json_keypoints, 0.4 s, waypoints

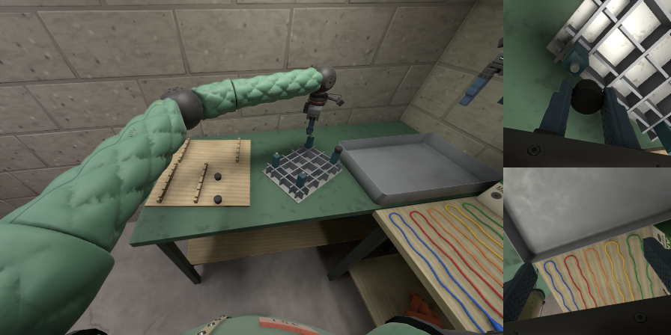R 624 -715 350, 0 0 -100, 0 -100 0, 110. L 802 -289 152, -1 0 -100, -91 42 1, 29. Base. Head -2 43. Camera 145 -12 563, 72 -2 -69, -3 -100 -1
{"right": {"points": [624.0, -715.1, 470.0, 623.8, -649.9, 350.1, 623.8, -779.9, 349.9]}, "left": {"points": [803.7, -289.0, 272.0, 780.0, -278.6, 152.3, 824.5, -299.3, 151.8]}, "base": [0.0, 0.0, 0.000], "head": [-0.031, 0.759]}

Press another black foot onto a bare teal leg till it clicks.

{"right": {"points": [624.1, -714.3, 470.1, 623.9, -649.3, 350.1, 623.9, -779.3, 350.1]}, "left": {"points": [812.5, -306.6, 267.8, 793.8, -298.7, 147.9, 829.8, -315.4, 147.7]}}
